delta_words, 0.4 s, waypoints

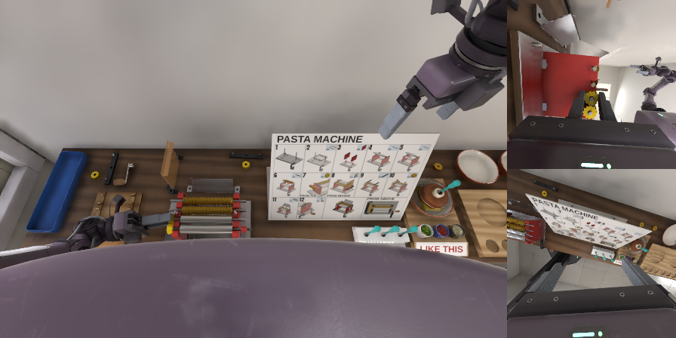R 277 330 260, 0 100 0, 94 0 34, 110. L -234 662 181, 98 0 18, 0 -100 0, 24. Base. Head 0 63. Camera 768, 0 89 45, 100 0 0

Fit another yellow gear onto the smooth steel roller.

R left 1 tipaway 0 L right 0 tipaway 0 open 12 B500500500
